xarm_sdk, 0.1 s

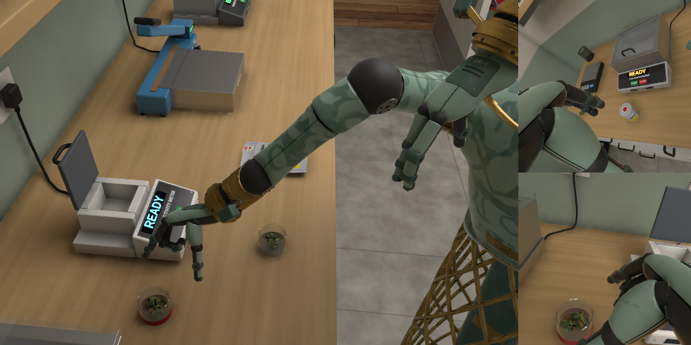R 541 -318 97, 53 24 -81, 42 -91 0, 60, tips 12 -10 103, 13 89 104, 5 37 62. L 346 -46 386, 0 0 -100, -100 0 0, 81, tips 13 10 103, 18 -89 104, 3 -89 105. Camera 755 163 720, -48 -59 -65, -78 63 1
right.set_servo_cartesian([541.5, -317.5, 96.5, 179.9, -35.9, 24.9])
right.set_gripper_position(637)
right.move_thumb(12.5, -10.2, 103.3)
right.move_index(12.7, 89.0, 103.8)
right.move_middle(4.8, 36.6, 62.1)
left.set_servo_cartesian([346.1, -46.1, 386.3, 179.9, 0.1, -90.0])
left.set_gripper_position(850)
left.move_thumb(12.7, 10.3, 103.3)
left.move_index(17.8, -89.0, 104.3)
left.move_middle(3.5, -89.5, 105.3)

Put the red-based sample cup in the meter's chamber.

right.set_servo_cartesian([545.1, -318.5, 92.1, 179.9, -35.8, 25.0])
right.set_gripper_position(531)
right.move_thumb(12.5, -1.7, 104.3)
right.move_index(12.7, 82.0, 104.8)
right.move_middle(4.8, 36.6, 61.9)
left.set_servo_cartesian([346.4, -46.2, 386.2, 179.9, 0.0, -90.0])
